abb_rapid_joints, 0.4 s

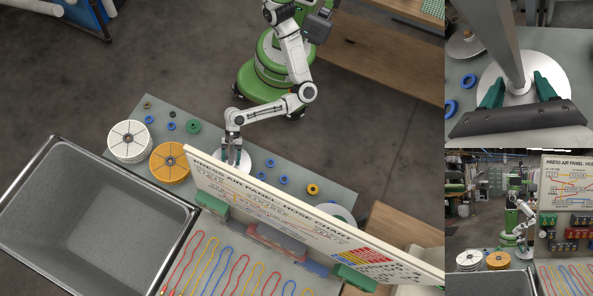R joints -59 54 96 104 -5 -75 107, 903 52 54, 73 29 -62, 37 -93 0, 61. Torso joints 383. Base. Camera 1382 263 1548, -33 -17 -93, -44 90 -1
MoveAbsJ [-58.6,54.1,96.0,103.9,-4.8,-74.9,106.8], vmax, fine, tool0;
g_MoveTo 61.3;
Set_torso [383.3];
Set_base [0.0,0.0,0.0];

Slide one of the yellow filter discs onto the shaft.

MoveAbsJ [-58.8,54.6,96.2,113.1,-5.1,-83.4,106.1], vmax, fine, tool0;
Set_base [-0.1,0.0,0.0];
